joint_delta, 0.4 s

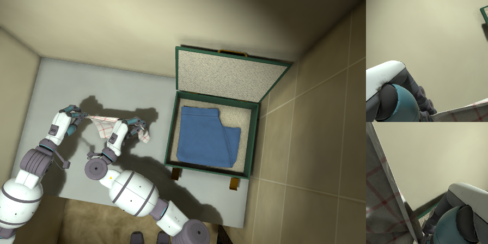R joints 50 12 -58 86 -35 -96 51, 789 -82 240, 33 -64 -69, 83 -16 54, 0, tips 20 48 154, 30 65 156, 5 61 155. L joints 40 35 -34 94 32 -34 28, 831 154 262, 46 -34 -82, -83 14 -53, 0, tips 18 -54 153, 31 -61 154, 5 -62 154. Torso joints 568. Base. Camera 629 -265 1330, 15 0 -99, -2 -100 0

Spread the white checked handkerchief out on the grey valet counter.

R496519502592510452468501t505537483i499476489m501488494 L486524527595470422536500t507470487i497521490m502509496 B500500500
